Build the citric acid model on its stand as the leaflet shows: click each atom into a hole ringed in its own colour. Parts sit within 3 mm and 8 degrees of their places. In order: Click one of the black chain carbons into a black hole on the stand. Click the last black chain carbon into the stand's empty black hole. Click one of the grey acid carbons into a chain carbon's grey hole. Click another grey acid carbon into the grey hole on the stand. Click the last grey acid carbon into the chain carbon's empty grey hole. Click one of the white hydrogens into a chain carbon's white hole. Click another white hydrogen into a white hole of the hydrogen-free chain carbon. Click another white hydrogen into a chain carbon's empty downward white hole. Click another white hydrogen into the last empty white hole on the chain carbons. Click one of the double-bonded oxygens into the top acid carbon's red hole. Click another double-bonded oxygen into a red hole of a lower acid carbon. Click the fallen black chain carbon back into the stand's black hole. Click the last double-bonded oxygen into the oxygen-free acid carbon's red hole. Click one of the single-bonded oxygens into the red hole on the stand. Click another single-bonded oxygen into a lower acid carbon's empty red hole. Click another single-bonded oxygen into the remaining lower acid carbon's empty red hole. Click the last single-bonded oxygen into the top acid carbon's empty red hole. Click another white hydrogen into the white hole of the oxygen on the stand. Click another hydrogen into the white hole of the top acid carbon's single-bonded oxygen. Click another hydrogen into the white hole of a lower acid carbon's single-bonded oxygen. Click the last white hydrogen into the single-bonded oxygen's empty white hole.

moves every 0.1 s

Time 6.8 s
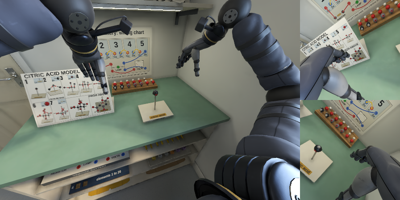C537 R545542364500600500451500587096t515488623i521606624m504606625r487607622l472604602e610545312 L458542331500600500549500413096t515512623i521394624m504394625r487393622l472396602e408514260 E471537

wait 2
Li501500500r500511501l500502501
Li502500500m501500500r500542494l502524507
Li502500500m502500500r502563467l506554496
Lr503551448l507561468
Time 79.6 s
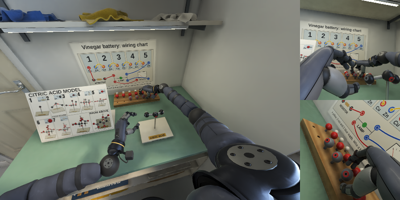C539 R487629422467590528422458547042t515518625i524575625m506574626r490540566l479539560e561595330 L482605335553537576538570439040t515481624i524426625m506426625r490460566l479461559e394597248 E470539

Rt500505500i500495500m500494500
Rt500505500i500495500m500494500
Rt500504500i500495500m500494500
Rt500505500i500495500m500499499
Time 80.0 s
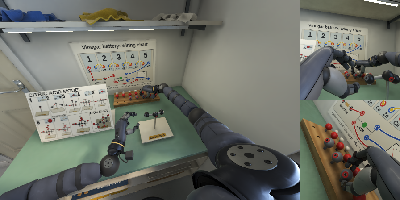C540 R487629422467590528422458547029t515524625i524568625m506567626r490540566l479539560e561595330 L482605335553537576538570439040t515481624i524426625m506426625r490460566l479461559e394597248 E470539

Rt500499500i500495500m500500499
Ri500497500
Rt500506498i499498499m500495499r500500499l500500499
Rt500510498i499498499r500500497l500500497
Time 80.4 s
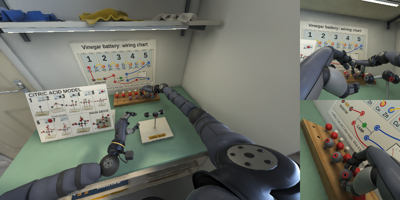C539 R487629422467590528423457547028t515524625i524565626m506567625r490540566l479539560e562595330 L482605335553537576538570439040t515481624i524426625m506426625r490460566l479461559e394597248 E470539

Rt500507499
Rt500507499i499496499r500500497l500500497
Rm500496499r500500497l501500498
R500500500l501501498
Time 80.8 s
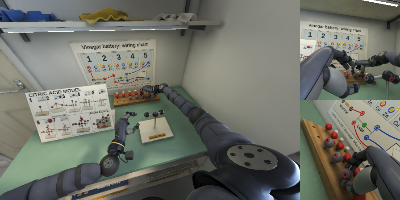C539 R487629422467590528422458547026t515525624i524566625m506566625r490540562l479539556e562595330 L482605335553537576538570439040t515481624i524426625m506426625r490460566l479461559e394597248 E470539

Rr500501497l500501498
R500498500
R500491500l500501498
R500483500m500495498r500501498
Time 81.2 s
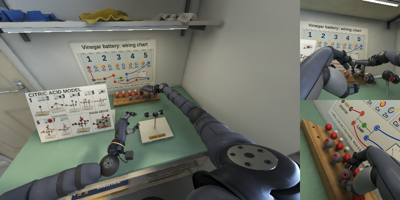C540 R487628422467590528422458547026t515525624i524565625m506566626r490541559l479540554e562594331 L482605335553537576538570439040t515481624i524426625m506426625r490460566l479461559e394597248 E470539

R500480500
R500483500t501508498
R500490500
Rl500500499
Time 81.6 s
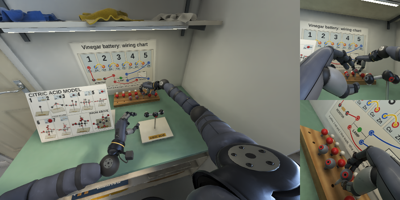C539 R487621422467590528422458547026t515525624i524565625m506566625r490542558l479541553e563592332 L482605335553537576538570439040t515481624i524426625m506426625r490460566l479461559e394597248 E470539

Rr499501499
hold
L501501499t500495500i500505500m500505500
Rt500509498 L504502499498500499500
Rr500500499l500501499 L508505499495500497500i500505500m500505500
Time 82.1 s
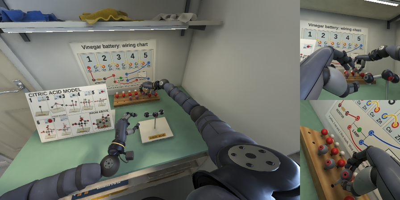C539 R487621422468590528422458547026t515525624i524565625m506566625r490543557l478541552e563592332 L483605335554538576538569438032t515477624i524430625m506429625r490460566l479461559e395597248 E470539

Rm500495498 L513508498491500496500t500497500i500505500m500505500
L518511498488500495500t500497500e511501511
Rr500501499 L523513497485500494500t500497500e514501515
L525515497484500493500t500497499i500502499m500503499e517503515
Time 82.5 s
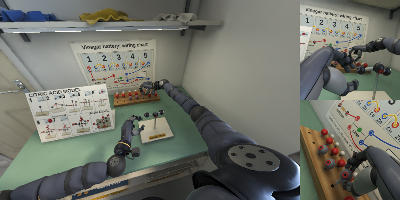C539 R487621422467590528422458547026t515525624i524565625m506566625r490543556l478542551e563592332 L490610333557546568543554428024t515474624i524434625m506434625r490460566l479461559e400599252 E470539

L523514497484500494500t500501500i500501500m500501500
L519511497486499495500t500495499i500503500m500503499
L515508497489499496500t501483496i499508498m500508497r500500497l500499498
L511507498492500497500t500501500i500499500m500499500r500500499l500500499
